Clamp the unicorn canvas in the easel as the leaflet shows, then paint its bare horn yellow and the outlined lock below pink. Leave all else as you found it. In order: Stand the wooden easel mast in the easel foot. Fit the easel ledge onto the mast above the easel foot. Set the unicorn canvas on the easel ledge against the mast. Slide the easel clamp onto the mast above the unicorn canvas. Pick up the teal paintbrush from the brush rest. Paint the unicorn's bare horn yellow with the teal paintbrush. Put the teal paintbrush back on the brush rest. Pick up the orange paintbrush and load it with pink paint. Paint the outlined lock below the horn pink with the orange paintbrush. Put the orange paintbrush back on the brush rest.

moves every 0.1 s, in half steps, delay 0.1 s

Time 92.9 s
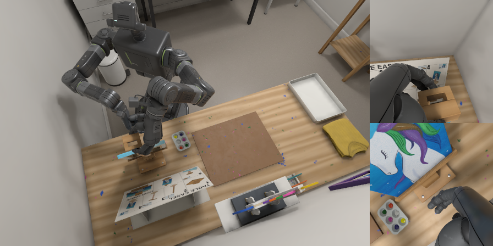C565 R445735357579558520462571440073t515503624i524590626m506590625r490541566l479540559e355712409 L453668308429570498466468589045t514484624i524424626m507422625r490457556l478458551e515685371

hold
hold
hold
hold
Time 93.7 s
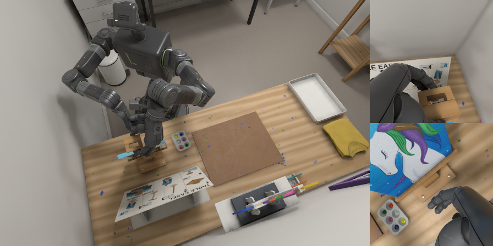C565 R445736357579558520462571440073t515503624i524590626m506590625r490541566l479540559e355712409 L453671307430572498466469589045t514484624i524424626m507422625r490457556l478458551e515686371

L513536494503500489500
L511534495501500490500
L504530500
L499524505501498497500
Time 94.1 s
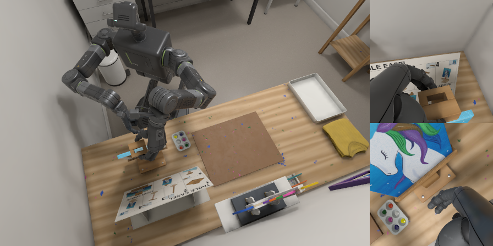C565 R445736357579558520462571440073t515503624i524590626m506590625r490541566l479540559e355712409 L456679305436577500464470588045t515484624i524424626m507423625r490457556l478458551e517689370

L498520508
L497518511
L497522511
L496528512
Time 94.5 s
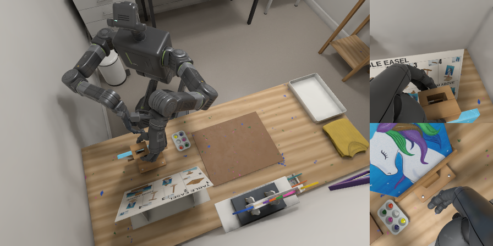C565 R445736357579558520462571440073t515503624i524590626m506590625r490541566l479540559e355712409 L456685306437577500462470588045t515484624i524424626m507423625r490457556l478458551e519692370

L494534513
L495538515
L497536514
L496534512
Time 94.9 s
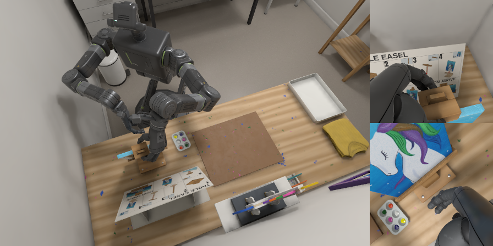C565 R445736357579558520462571440073t515503624i524590626m506590625r490541566l479540559e355712409 L455692308437577499462470588045t515484624i524424626m507423625r490457556l478458551e523697371

L496528512
L495522510
L497512507
hold
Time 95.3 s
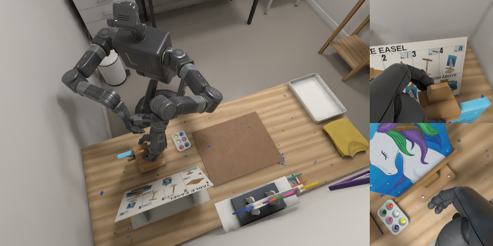C565 R445736357579558520462571440073t515503624i524590626m506590625r490541566l479540559e355712409 L455698310437577499462470588045t515484624i524424626m507423625r490457556l478458551e526700371

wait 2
Lt502478495i498513497m499509498
Lt499500500i500501500m500501500
Lt500501500i500499500m500499500
Lt500501500i500498500m500498500
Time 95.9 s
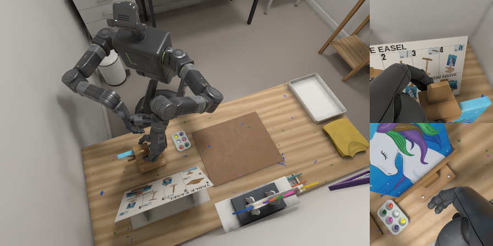C565 R445736357579558520462571440073t515503624i524590626m506590625r490541566l479540559e355712409 L455699310436577499462470588048t516486624i524423626m507422625r490457556l478458551e526701372

Lt500501500i500498500m500498500
Lt500501500i500497500m500497500
Lt500507500i500493500m500492500r500502504l501502502
Lt500508500i500491500m500489501r500501503l501502503
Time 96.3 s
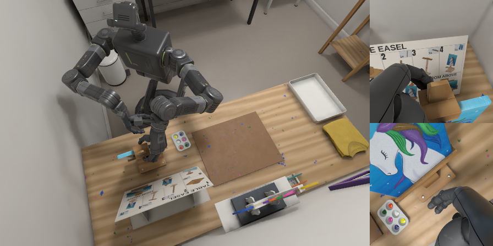C565 R445736357579558520462571440073t515503624i524590626m506590625r490541566l479540559e355712409 L455699310437577500462470588054t516488624i524419626m507419625r490457556l478458551e526701372

Li500494500m500493500r500502506l501502506
Lt500502500m499499500r500500504
L513482502m499503500r500500504l500501503
R499496503 L536456502i499500500r500500502l500500502
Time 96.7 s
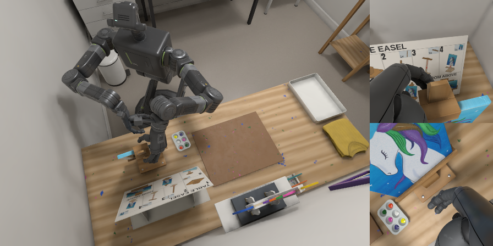C565 R445736357579558520462571440073t515503624i524590626m506590625r490541566l479540559e355712409 L455699310437577500462470588068t516495625i524412626m506411625r490459562l479461557e526701372

R500492504 L557446494495502499500t499495500i499504500m500505500r500501503l500500502
R501490506 L565464484490504495500
R501492509 L566490474485506490500t500491500i500508500m500505500
R502492511500502500500 L564510466483506487500t500496500i500504500m500505500
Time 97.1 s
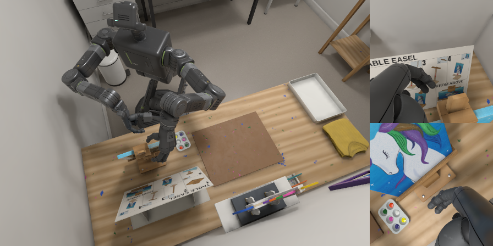C565 R445735358579558520462571440073t515503624i524590626m506590625r490541566l479540559e355712409 L466691307438579497463474589059t515490625i523416626m506416625r490460565l478461559e529698373

R504494514503502501500 L556530461479506485500t500492500i500508500m500510500
R506500517504500502500 L543552460475504482500t500490500i500511500m500512500
R506502517504500502500 L528550469479502485500t500496499i500502499m500502499
L512528486t501483496i499509498m500508497r500500498l501500499
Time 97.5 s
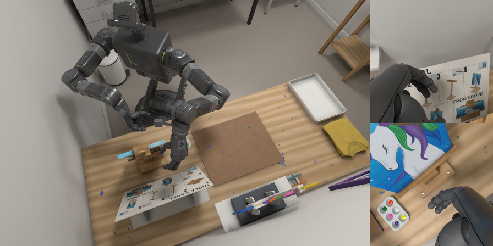C565 R446735360578559521461572442073t515503624i524590626m506590625r490541566l479540559e356711409 L477699298447584487465492593038t515480625i523427626m506428625r490460566l478461559e535702377

R499498505 L502502499496500498500t500498500i500503500m500503500r500500501l501500500
L498496504t500499501r500500501
Lt501491498i500505499m500504499r500500499l500500499
Lt500501500i501500500m500499500r500500501l500500501
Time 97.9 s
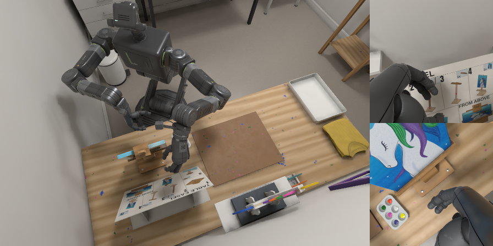C565 R446735361578559520461572442073t515503624i524590626m506590625r490541566l479540559e356711409 L478701297449585485465496594029t515475624i523430625m506431625r490460566l479461559e537704378

Lm500499501r500500501l500500501
Lt499507502i500497501r500500501
R498498504 L497496502
hold
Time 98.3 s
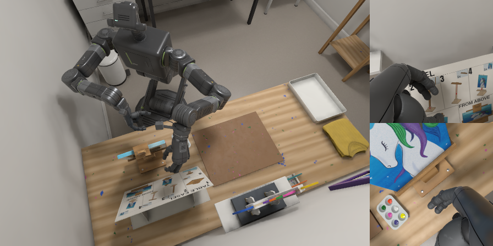C565 R446735361578559520461572442073t515503624i524590626m506590625r490541566l479540559e356711409 L478701297449585485465495594030t515476624i524430625m506430625r490460566l479461560e537704378

hold
hold
hold
B499505504
B498515512
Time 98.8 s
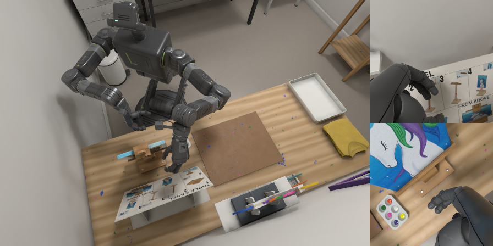C565 R446735361578559520461572442073t515503624i524590626m506590625r490541566l479540559e355711409 L478701297449585485465495594031t515476625i523430626m506430626r490460566l479461560e537704377

B496526521
B494536529
B493544536
B491552543
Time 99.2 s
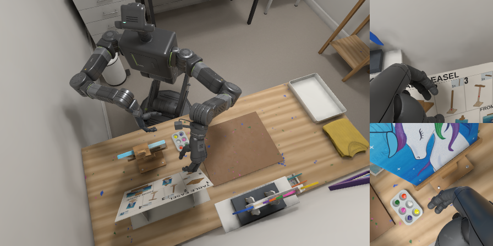C565 R464735359577559525465572440073t515503624i524590626m506590625r490541566l479540559e368711402 L501701297450585482459495591031t515476625i523430626m506430626r490460566l479461560e551704381

B490556547
B489559548
B489560549
B490559549
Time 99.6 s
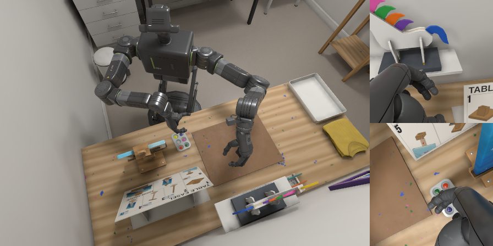C565 R504735359572559536473572436073t515503624i524590626m506590625r490541566l479540559e401711389 L548701302453585475447495585031t515476625i523430626m506430626r490460566l479461560e585704391

B490555546
B491550542
R494496501500500500500 B492543535
B495534529
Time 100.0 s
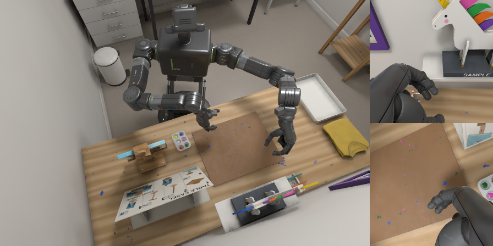C565 R541735363567559545481572433073t515503624i524590626m506590625r490541566l479540559e435711380 L592702313456585470437495577031t515476625i523430626m506430626r490460566l479461560e617704406

B496525521
B498514512
hold
hold
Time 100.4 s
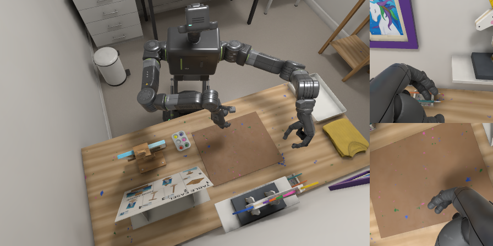C565 R556735367565559548485572432073t515503624i524590626m506590625r490541566l479540559e452711378 L609701319458585467433495574031t515476625i523430626m506430626r490460566l479461560e632704415

hold
hold
hold
hold
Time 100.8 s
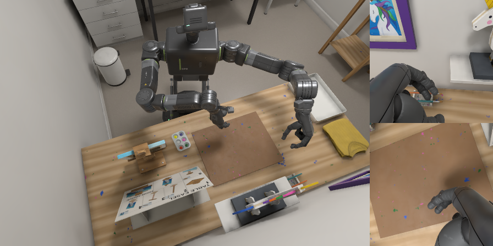C565 R555735366565559548485572432073t515503624i524590626m506590625r490541566l479540559e453711378 L608701319458585467433495574031t515476625i523430626m506430626r490460566l479461560e633704415

hold
hold
R497498502 L497498502
R498508501e503510498 L498508501e500514496
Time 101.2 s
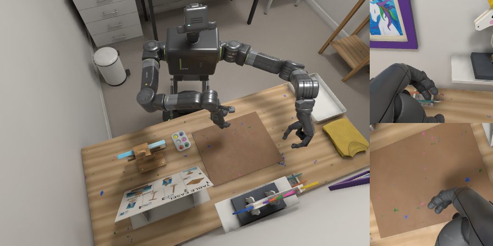C565 R555735366565559548485572432073t515503624i524590626m506590625r490541566l479540559e453711378 L608701319458585467433495574031t515476625i523430626m506430626r490460566l479461560e633704415

R500526500e504526491 L500526500e500536488
R499546498503500501500e501546483 L498546497503500501500e501558483
R499556498e499558479 L498560497e503570482
R497556499e499560479 L496558498e505572485
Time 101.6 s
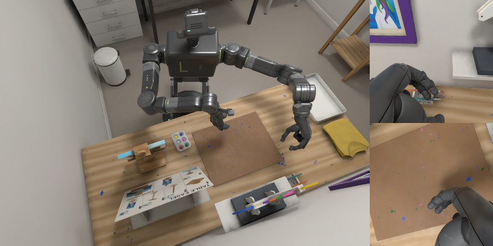C565 R555744366565559549484573433073t515503624i524590626m506590625r490541566l479540559e453719375 L608711318458585468433494574031t515476625i523430626m506430626r490460566l479461560e633714413

R497548502e497554480 L498550501e506564487
R498542504e499550479 L498540504e504560488
R499538505e501548478 L499536505e505558485
R499536505e503550477 L499534505e503560482
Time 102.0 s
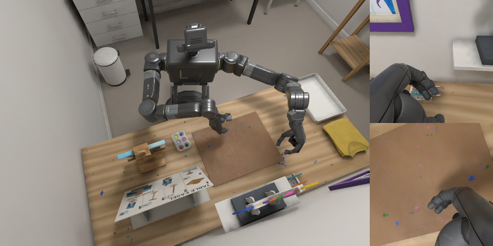C565 R555752366565559548484573433073t515503624i524590626m506590625r490541566l479540559e452727372 L608720318458585468433494574031t515476625i523430626m506430626r490460566l479461560e634724411

R498528504e504546476 L499524505e501556478
R499512505497500499500e506528482 L496506509497500499500e500542481
R499496505 L496492509
hold
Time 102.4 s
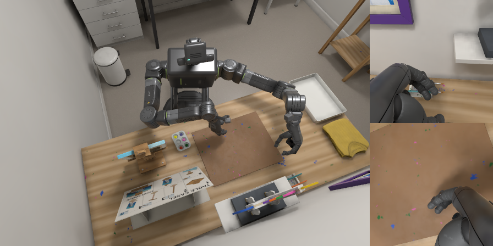C565 R555757366565559548485572432073t515503624i524590626m506590625r490541566l479540559e452736367 L608724318458585467433495574031t515476625i523430626m506430626r490460566l479461560e634735407

hold
hold
hold
L513532471505502485500
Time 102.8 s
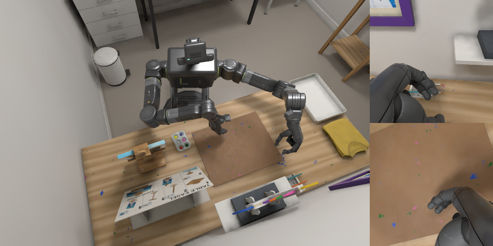C565 R555757367565559548485572432073t515503624i524590626m506590625r490541566l479540559e453735367 L608723319458585467433495574031t515476625i523430626m506430626r490460566l479461560e634735407

L526558447510504470500
L534578433512506462500
L535578434509508462500
L539580441506510464500
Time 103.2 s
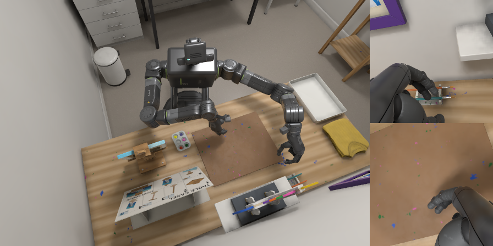C565 R555757366565559548485572432073t515503624i524590626m506590625r490541566l479540559e452736367 L614736309474593474435503576031t515476625i523430626m506431626r490460566l479461560e632736403

L542582446503512463500
L546584449502516464500
L547588450500522465500
L547590455497524469500
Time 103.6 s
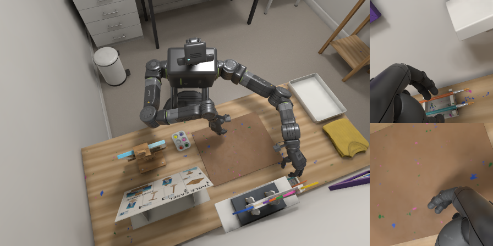C565 R555757366565559548485572432073t515503624i524590626m506590625r490541566l479540559e453735367 L624753298496598479445515582031t515476625i523430626m506431626r490460566l479461560e629740399

L547584462497524472500
L533554478499516482500
L514518492498508492500
L498498501
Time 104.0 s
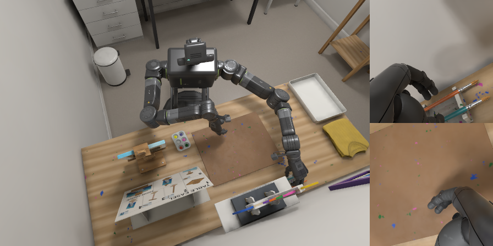C565 R555757366565559548485572432073t515503624i524590626m506590625r490541566l479540559e453736367 L633768291508597479460523589031t515476625i523430626m506431626r490460566l479461560e629746399

hold
hold
L495526503t500497500i500501500m500501500
L492554502498498501500t501490498i500504499m500504499r500500499l500500499
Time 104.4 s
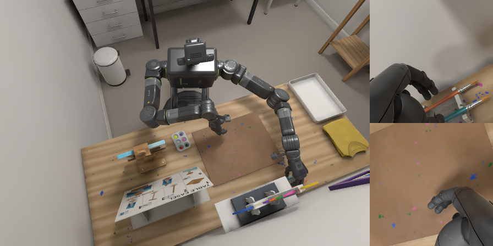C565 R555757366565559548485572432073t515503624i524590626m506590625r490541566l479540559e452735367 L633768291508597477461524589031t515476625i523430626m506431626r490460566l479461560e629746400

L492562502t500496500i500503500m500503500r500500499l500499500
L495544503t500497500i500505500m500505500r499500500l501500500
L497522502500500500500r500500501l501500500
Lt501490497i500505499m500505498r500500499l500500499
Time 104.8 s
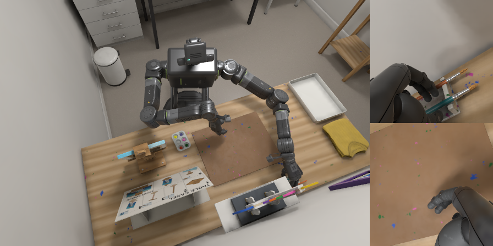C565 R555757366565559548485572432073t515503624i524590626m506590625r490541566l479540559e453736367 L632779291508597477460524588020t515471624i523435625m506435625r490460566l479461560e630750401

Lt502477492i499510497m500511496r500500497l500500497
Lt500499500i500501500m500501500r500501500l500500501
Lt500497499i500502499m500502499r500500499l500500499
Lt499511503i501497501m500496501r500500502l500500502
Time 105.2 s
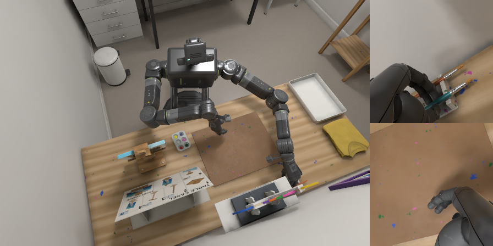C565 R555757366565559548485572432073t515503624i524590626m506590625r490541566l479540559e452735367 L632779291508597477460524589007t516462622i523439625m506440624r490460565l479461559e630750401

hold
L498494504m500496502
Lt500502501m500499501
Lt500499500
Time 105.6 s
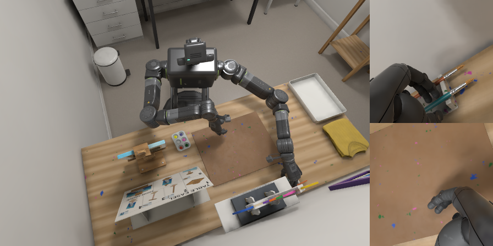C565 R555757366565559548485572432073t515503624i524590626m506590625r490541566l479540559e452736367 L632779291508597477460524589019t515471625i524437625m506436625r490460566l478461560e630750401

Lt500497500i500501500m500501500
Lt500493500i500505500m500505500
Lm500505500
Lt500494500i500505500m500506500
Lt500494500i500505500m500506500
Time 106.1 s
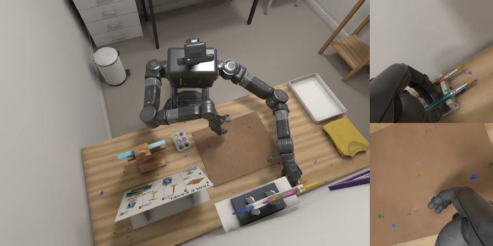C565 R555757366565559548485572432073t515503624i524590626m506590625r490541566l479540559e452736367 L632779291508597477460524589009t515465625i524441625m506440626r490460566l478461560e630750402

Lt500499500i500505500m500503500
Lt500495498i499502499m500502498l500500499
Lt501490496i498503498m500503497r500499498l501500498
Lt501488496i498503498m500504498r500500497l501500497
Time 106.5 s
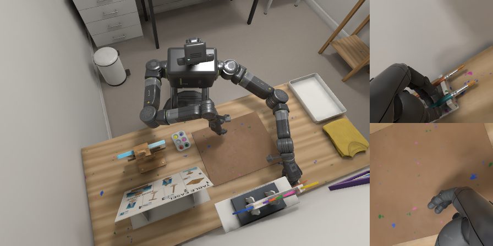C565 R555757366565559548485572432073t515503624i524590626m506590625r490541566l479540559e452736367 L632779291508597477460524588005t515464625i524444626m506443626r490460566l478461560e630750402

Lr500500497
Li499505498r500500497l501500497
Lm499505498r500500497
Lr500500497l501500498
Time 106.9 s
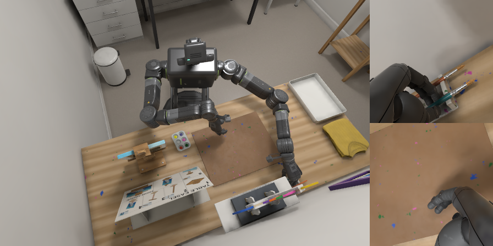C565 R555757366565559548485572432073t515503624i524590626m506590625r490541566l479540559e452736367 L632779291508597477460524589004t515462624i523443625m507443625r490460563l479461556e630750402

Lr500500497l500500498
R497494502 L498488504501500502500
R490484503 L493462511504500502500r500499497l500500498
R483472506501500497500 L485438525506498506500
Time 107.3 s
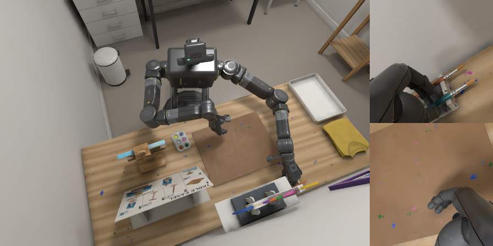C565 R555757366565559548485572432073t515503624i524590626m506590625r490541566l479540559e452735367 L632779291508597478460524589004t515462624i523443625m506443625r490460559l479461554e630750402

R479466508 L470428544509494511500
R479462508503502498500 L458434558515490517500r499499499l500499499
R479458508 L447442567520488521500
R478454511503502498500 L438448571522486524500
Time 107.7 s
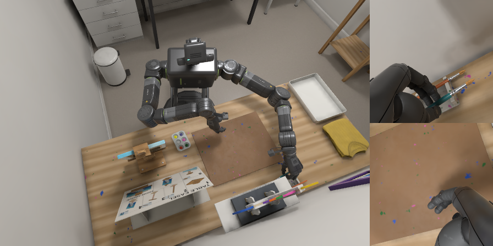C565 R551751367566558548485573433073t515503624i524590626m506590625r490541566l479540559e450733367 L626767299501599484456515588004t515462624i523443625m506443625r490459557l479460552e632745403

R478450513502500496500 L429452571523484526500i500504499r500499499l500499499
R477446516502500496500 L420456569524482528500
R480446517503500498500 L413462565521480527500
R481448519505500497500 L409468558520478525500
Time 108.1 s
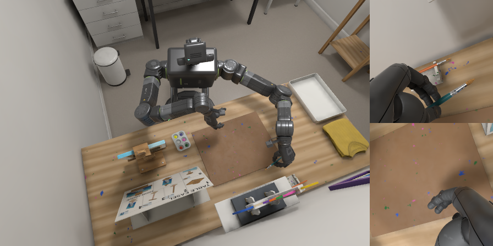C565 R547741369567556549486574435073t515503624i524590626m506590625r490541566l479540559e447729368 L612757313485599498445494583004t515462624i524443625m506443625r490458556l478459551e632741403

R484450519505500497500 L406472553522476524500
R484454519502500496500 L404478549521474523500e480472475
R485458518503500498500 L400482544520472521500e480456479
R486462520505498497500 L401486541520470518500e480446482
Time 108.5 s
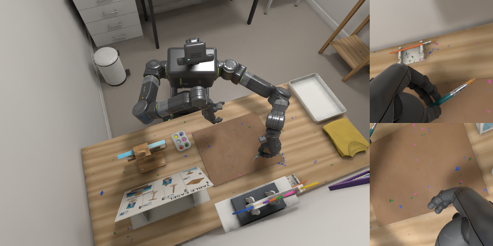C565 R544731373568553550487576437073t515503624i524590626m506590625r490541566l479540559e445724369 L593752324468595507435473571004t515462624i524443625m506443625r490458556l478459551e628738398

R487464517 L401492537520470518500e474446476
R486470516503498498500 L404496535521470515500e472448477
R488472514503500498500 L405498532522468513500e467448476
R489474516503500498500e488480507 L407496531522468510500e464442475
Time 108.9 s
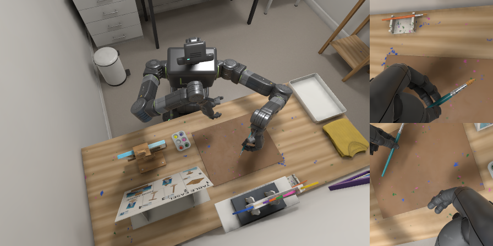C565 R542724376569551552489578439073t515503624i524590626m506590625r490541566l479540559e444722369 L573751332455589511426456552004t515462624i524443625m506443625r490458556l478459551e624727394

R488476514503498498500e484476508 L408500530522468510500e457442479
R487478513503498498500e485482507 L412502528522470510500e455446476
R488482512503498498500e489490505 L412504525523470507500e451462469
R488484512503498498500e492496502 L414506524525470506500
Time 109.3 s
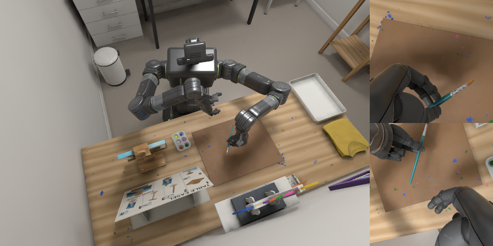C565 R539720379569548554490580441073t515503624i524590626m506590625r490541566l479540559e442717371 L554751337446583513421445527004t515462624i524443625m506443625r490458556l478459551e616716390

R487486510503498498500 L417506525525470506500
R487486510 L418508527526470505500
R487488510503498498500 L420508525526472505500
R487488510 L420508525527472507500
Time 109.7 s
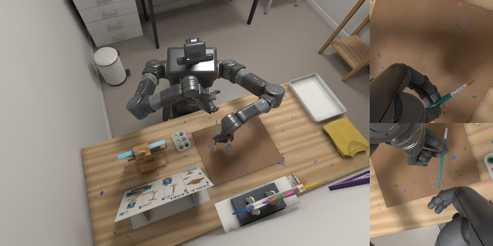C565 R537717380569546556492581442073t515503624i524590626m506590625r490541566l479540559e440716371 L537752342440579515420440499004t515462624i524443625m506443625r490458556l478459551e605713383

R486490508503498498500 L422510526527472507500
R486492508 L425510527527472507500
R486494508503498498500 L425510527527474507500
R488494507 L425510527529474506500e453514477
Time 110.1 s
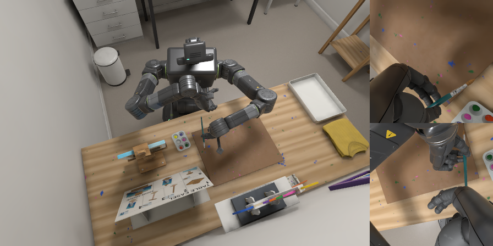C565 R535715382569544557493583444073t515503624i524590626m506590625r490541566l479540559e438717372 L521754347434573517426439472004t515462624i524443625m506443625r490458556l478459551e595715377

R488494507 L428510527529476506500e458514481
R488494507502498499500 L429512529530476507500e464520482
R488494507503498498500 L432510530529476508500
R487498506 L433512529530474507500
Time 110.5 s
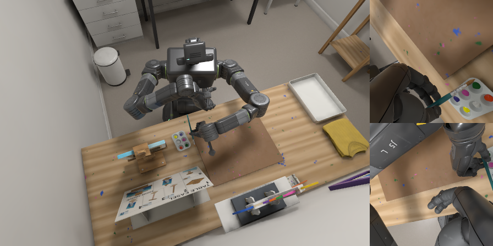C565 R532714383569543559495583445073t515503624i524590626m506590625r490541566l479540559e437717372 L506757353428566520435445447004t515462624i524443625m506443625r490458556l478459551e587718373

R486496504502500499500 L433512532530476510500
R484498505502498499500 L434512533530476510500
R487498506 L435512535530478510500
R487500506502498499500 L436512537530478510500
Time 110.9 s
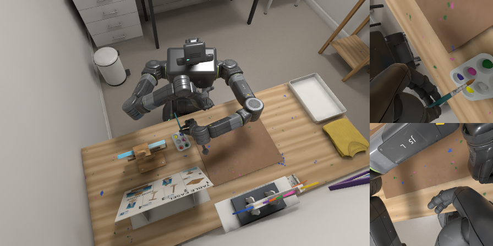C565 R530714383569541560496585447073t515503624i524590626m506590625r490541566l479540559e434719372 L491759358420557519450455426004t515462624i524443625m506443625r490458556l478459551e582724370

R486500504503498498500 L437514538530476510500
R486500504 L445510533527478509500
L468504520516488507500
L489500509
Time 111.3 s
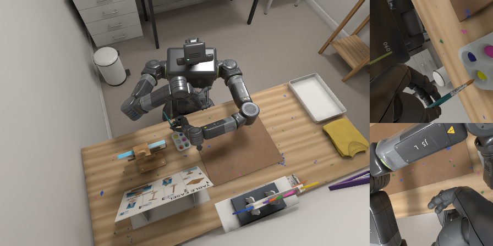C565 R527714384568539562498586448073t515503624i524590626m506590625r490541566l479540559e432721372 L478762365414548517465469412004t515462624i524443625m506443625r490458556l478459551e578731368

hold
hold
hold
hold
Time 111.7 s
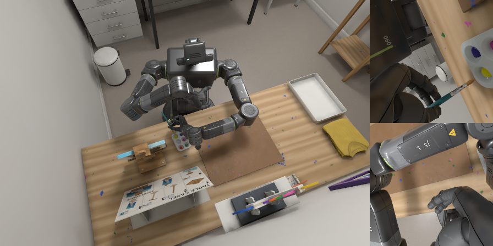C565 R527714384568539562498586448073t515503624i524590626m506590625r490541566l479540559e432721372 L477762366413547517467471410004t515462624i524443625m506443625r490458556l478459551e578732368

hold
L503500501
hold
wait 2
L502510503495502503500t500491497i499505498r500499500l500499500
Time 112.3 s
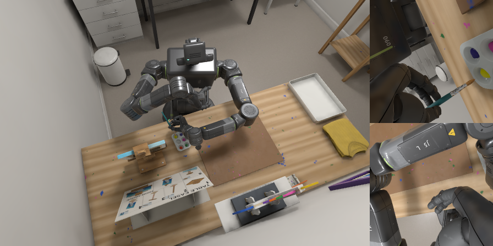C565 R527714384568539562498586448073t515503624i524590626m506590625r490541566l479540559e432721372 L477762366413547517467471410004t515462624i524443625m506443625r490458556l478459551e578733368

L503524505491506505500
L503528505
L499522503496502500500
L498516504
